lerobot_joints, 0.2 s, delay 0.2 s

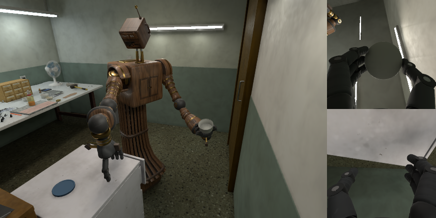R joints 67 38 34 -159 112 19, 618 -604 91, -4 15 -99, -65 74 14, 105, tips 0 -62 145, 23 61 146, 0 61 146, -23 61 146. L joints 42 -10 28 -45 78 -55, 720 -34 109, 36 -65 66, 77 61 18, 73, tips 0 50 145, 23 -35 147, 0 -41 147, -23 -37 147. Torso joints 709. Camera 1253 -885 634, -67 64 -38, 69 72 -2
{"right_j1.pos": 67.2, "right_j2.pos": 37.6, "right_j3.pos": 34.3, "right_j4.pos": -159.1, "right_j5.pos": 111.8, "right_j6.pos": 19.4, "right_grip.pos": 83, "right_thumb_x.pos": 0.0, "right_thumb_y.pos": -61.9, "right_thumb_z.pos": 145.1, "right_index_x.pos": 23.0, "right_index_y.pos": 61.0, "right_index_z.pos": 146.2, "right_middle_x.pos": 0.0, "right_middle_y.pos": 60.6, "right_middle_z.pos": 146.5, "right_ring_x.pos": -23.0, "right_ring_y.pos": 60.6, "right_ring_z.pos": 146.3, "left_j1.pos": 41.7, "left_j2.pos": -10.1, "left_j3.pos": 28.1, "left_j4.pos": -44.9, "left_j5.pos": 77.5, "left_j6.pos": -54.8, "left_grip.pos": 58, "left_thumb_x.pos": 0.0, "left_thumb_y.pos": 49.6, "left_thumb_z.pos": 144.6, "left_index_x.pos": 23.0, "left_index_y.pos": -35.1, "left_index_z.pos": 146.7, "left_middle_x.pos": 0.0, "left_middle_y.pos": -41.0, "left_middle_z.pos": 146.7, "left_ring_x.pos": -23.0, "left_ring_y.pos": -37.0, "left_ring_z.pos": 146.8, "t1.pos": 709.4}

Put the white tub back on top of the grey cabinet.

{"right_j1.pos": 72.3, "right_j2.pos": 29.5, "right_j3.pos": 31.0, "right_j4.pos": -161.2, "right_j5.pos": 113.2, "right_j6.pos": 26.2, "right_grip.pos": 83, "right_thumb_x.pos": 0.0, "right_thumb_y.pos": -62.8, "right_thumb_z.pos": 145.1, "right_index_x.pos": 23.0, "right_index_y.pos": 60.6, "right_index_z.pos": 146.2, "right_middle_x.pos": 0.0, "right_middle_y.pos": 60.9, "right_middle_z.pos": 146.6, "right_ring_x.pos": -23.0, "right_ring_y.pos": 60.4, "right_ring_z.pos": 146.3, "left_j1.pos": 41.6, "left_j2.pos": -10.1, "left_j3.pos": 28.2, "left_j4.pos": -44.9, "left_j5.pos": 77.5, "left_j6.pos": -54.8, "left_grip.pos": 46, "left_thumb_x.pos": 0.0, "left_thumb_y.pos": 27.8, "left_thumb_z.pos": 142.8, "left_index_x.pos": 23.0, "left_index_y.pos": -23.0, "left_index_z.pos": 144.8, "left_middle_x.pos": 0.0, "left_middle_y.pos": -29.5, "left_middle_z.pos": 145.6, "left_ring_x.pos": -23.0, "left_ring_y.pos": -23.5, "left_ring_z.pos": 144.6, "t1.pos": 709.4}
